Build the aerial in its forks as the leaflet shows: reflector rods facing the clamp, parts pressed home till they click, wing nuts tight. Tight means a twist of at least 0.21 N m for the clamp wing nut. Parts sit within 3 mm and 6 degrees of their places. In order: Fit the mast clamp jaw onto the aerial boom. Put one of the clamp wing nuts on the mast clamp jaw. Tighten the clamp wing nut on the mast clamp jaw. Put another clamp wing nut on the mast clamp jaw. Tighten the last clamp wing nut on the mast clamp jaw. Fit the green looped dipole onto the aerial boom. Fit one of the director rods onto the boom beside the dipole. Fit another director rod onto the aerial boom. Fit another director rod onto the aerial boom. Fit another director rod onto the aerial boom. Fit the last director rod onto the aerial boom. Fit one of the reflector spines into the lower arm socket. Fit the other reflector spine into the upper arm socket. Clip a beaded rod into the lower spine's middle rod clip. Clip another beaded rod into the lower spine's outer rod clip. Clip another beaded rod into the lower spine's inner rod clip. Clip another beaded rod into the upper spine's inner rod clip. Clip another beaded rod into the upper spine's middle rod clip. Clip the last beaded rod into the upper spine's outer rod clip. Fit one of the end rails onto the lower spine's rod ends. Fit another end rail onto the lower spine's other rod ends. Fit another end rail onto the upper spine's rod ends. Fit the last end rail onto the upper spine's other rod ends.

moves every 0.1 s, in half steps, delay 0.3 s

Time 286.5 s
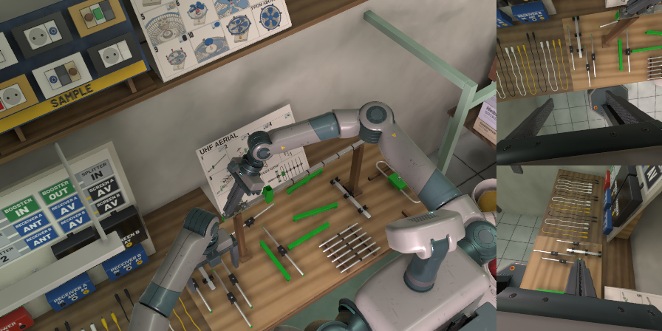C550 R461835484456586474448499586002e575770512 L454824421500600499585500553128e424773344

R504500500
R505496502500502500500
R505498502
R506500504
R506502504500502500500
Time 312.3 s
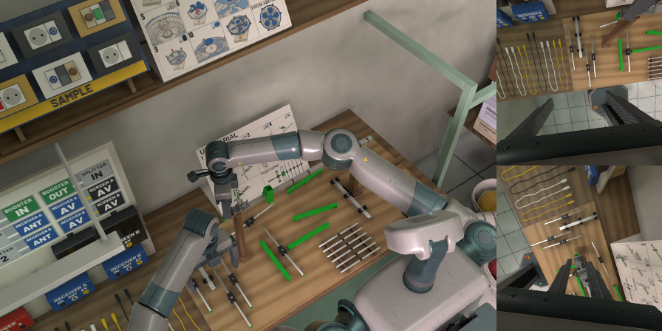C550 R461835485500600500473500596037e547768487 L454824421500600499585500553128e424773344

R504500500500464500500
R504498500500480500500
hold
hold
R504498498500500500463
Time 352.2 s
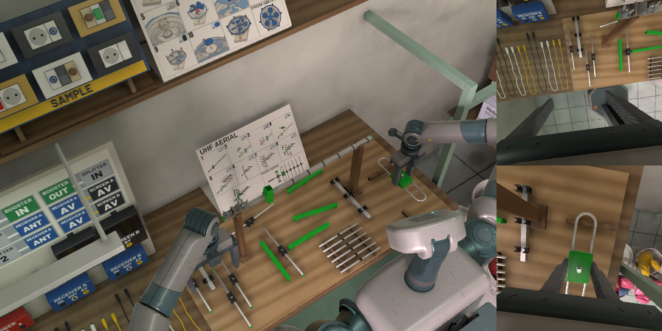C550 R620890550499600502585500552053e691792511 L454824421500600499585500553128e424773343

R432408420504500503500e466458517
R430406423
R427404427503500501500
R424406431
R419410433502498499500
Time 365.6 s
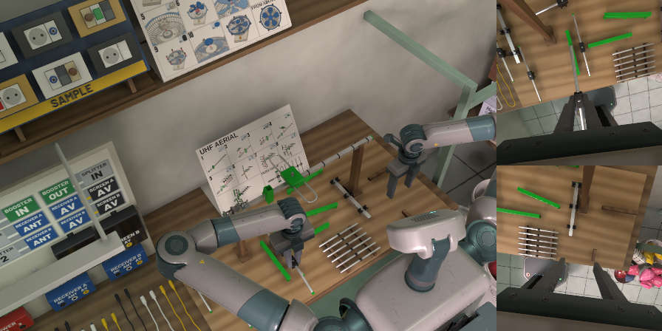C550 R606859516500600501584500554070e691782510 L514859451503600497590499543019e437778415

L599412535498502496500
L595418550497502495500
L582434573495500494500
L567452592493498495500
L540476610493496495500
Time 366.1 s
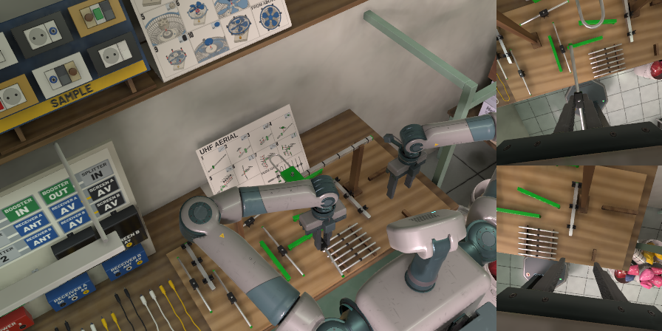C550 R606859516500600501584500554070e691782510 L538837456504600498591498541019e457761433

L520494622494496496500
L495508628495494498500
L479514632496494500500e543530541
L466514632498492501500e543526536
L457512632502492504500e544522534
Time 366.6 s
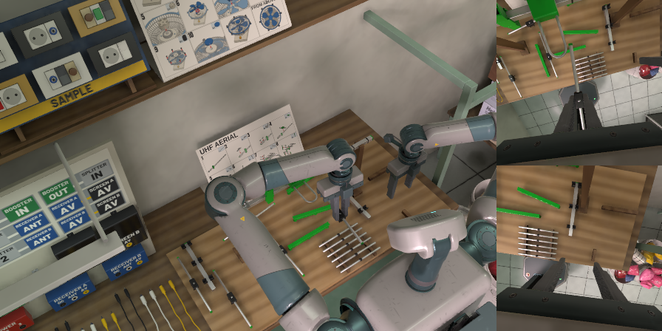C550 R606859516500600501584500554070e691782510 L549830475507599492591497542019e468761442

L449510629505490506500e545520531
L441506626508490507500e543516527
L431506620512490510500
L427506609515492512500
L435506584515494512500
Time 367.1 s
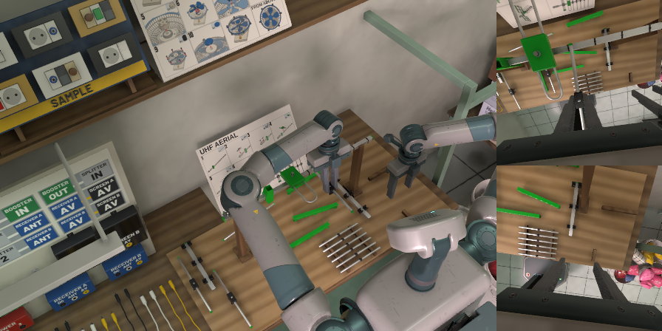C550 R606859516500600501584500554070e691782510 L542832506507599490588499548019e480767452

L451506558513496509500
L469502531
hold
hold
hold
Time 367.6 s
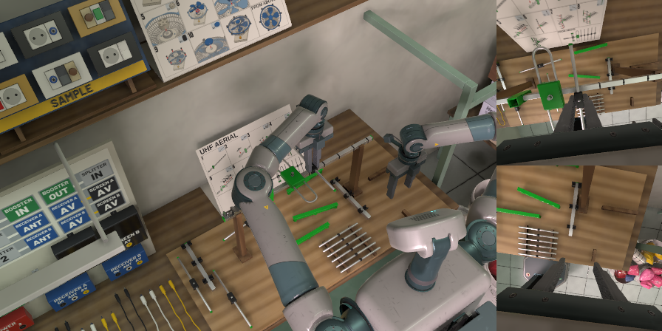C550 R606859516500600501584500554070e691782510 L531834525501600497586500552019e484769455

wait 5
L497498495
hold
hold
hold
hold
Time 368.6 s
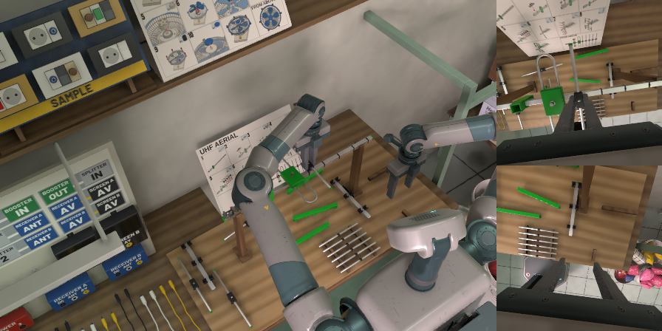C550 R606859516499600501584500554070e691782510 L529834527500600499585500552019e484769454

L499502494501498502500
L499508494504498503500
L497512495504498503500
L498514496
L498514496
L500516496
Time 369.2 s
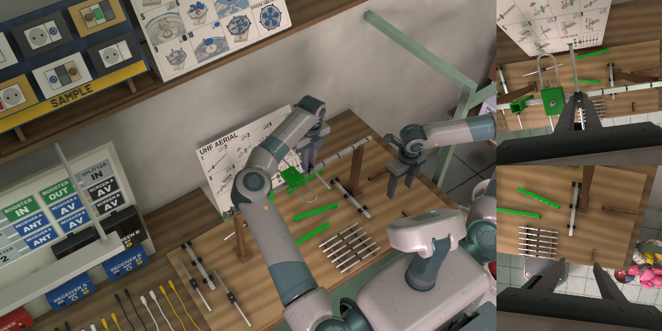C550 R606859516499600501584500554070e691782510 L528835527499600501585501553019e483769454

L500516496
L500516496
L498516496
L498516496
L498516496
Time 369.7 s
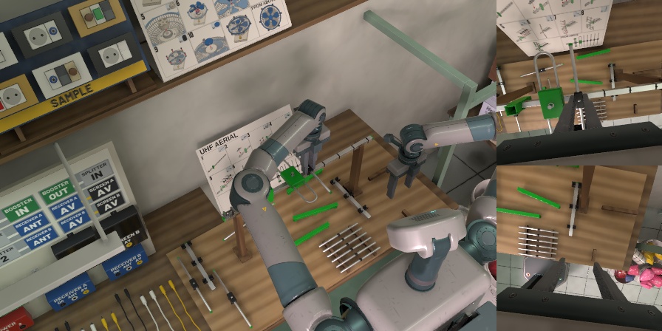C550 R606859516499600501584500554070e691782510 L529839527499600501585500553019e483771454

R499498498 L498520496
L498522496
L498524496
L498524496
hold
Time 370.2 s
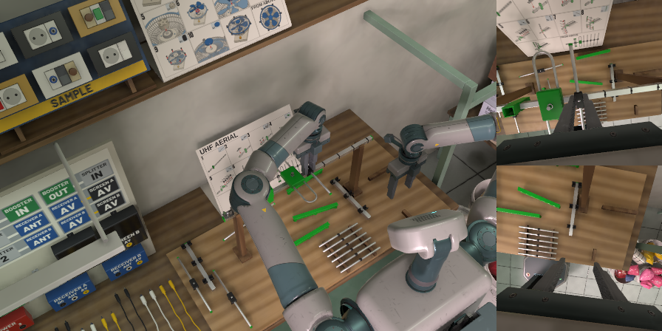C550 R606859515499600501584500554070e691782510 L529840527499600502585500553019e482772454

hold
L498508496
L498516496
L498512496
L497506495
L497502495
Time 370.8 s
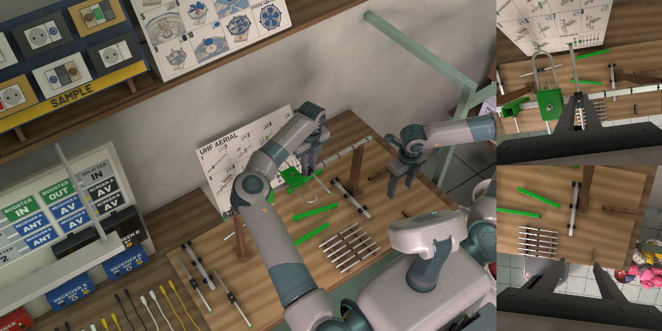C550 R606859516499600501584500554070e690782510 L529840527499600501585500553019e483773455

L497498495501500502515
hold
L500496496
hold
hold
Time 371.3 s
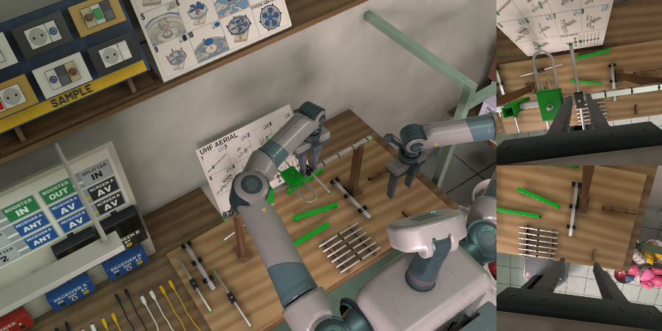C550 R606859516499600501584500554070e691782510 L528840527499600501585500553034e482773454

hold
L500496496
L498490496
L500484496
L500480496
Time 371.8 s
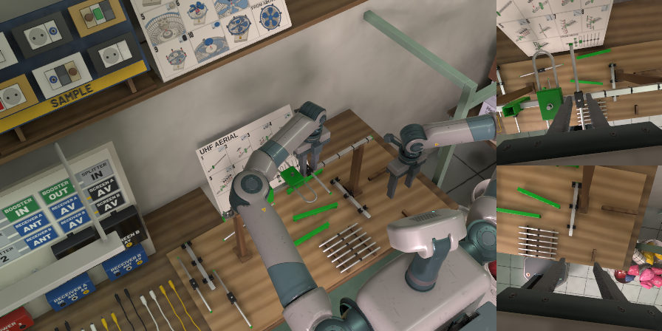C550 R606859516499600501584500554070e691782510 L529840527499600501585501553034e482772454

L500478496
L500476496
L498476496
L499476494
L496476488
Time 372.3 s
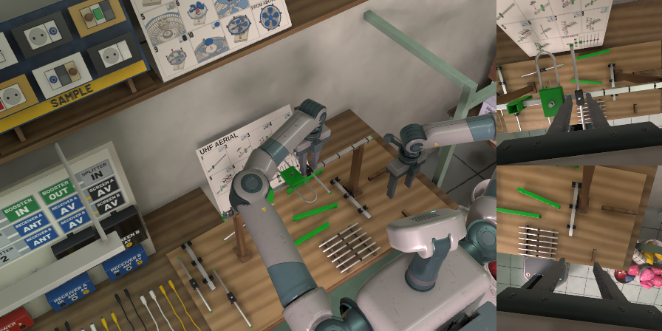C550 R606859516499600501584500554070e691782510 L529837526499600501585501553034e482771454

L494478483502498499500
L492478479
L490480476
L489480474
L486480469e481484485
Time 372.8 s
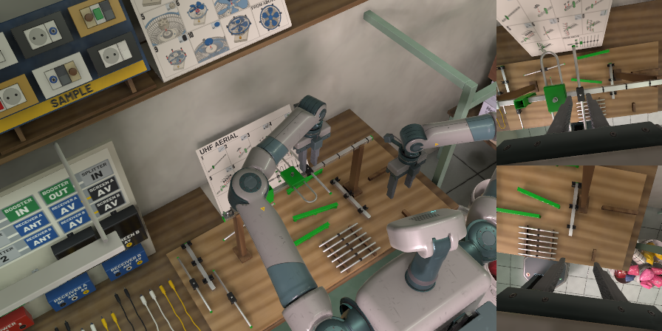C550 R606859516499600501584500554070e691782510 L528832525499600502584500554034e482768453

L481480463
L468484442500498500500
L454490422
L439500406
L429510395502498499500e404502425
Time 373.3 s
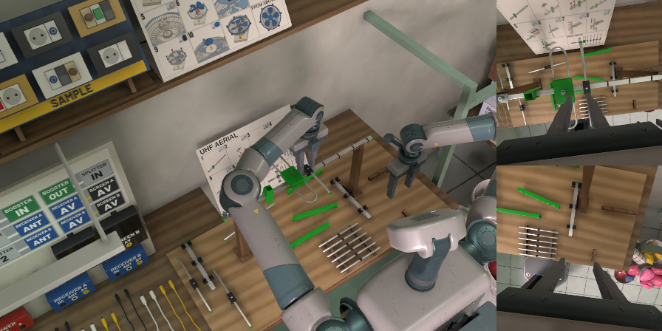C550 R606859516499600501584500554070e691782510 L525828519499600502584500554034e477765449

L422524391e402508417
L420536390
L421544392
L421552397
L422558398499498498500
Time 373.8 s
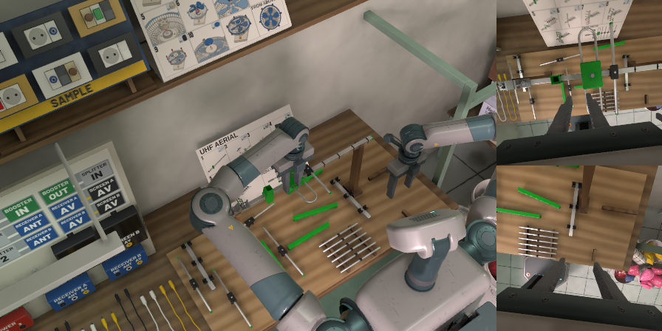C550 R606859516499600501584500554070e691782510 L512830500499600504583499555034e458764435

L421562401e426542407
L423566405e431544405
L424570408497498499500e440546407
L425578410e447550408
L427582414497498499504
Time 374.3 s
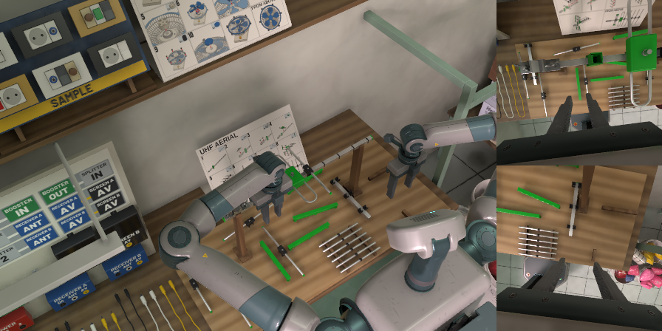C550 R606859516499600501584500554070e691782510 L495842479500600504583498556034e439771415

L430588419
L430590423497500499500
L432596429
L433600431
L436606436498502501500e482556429
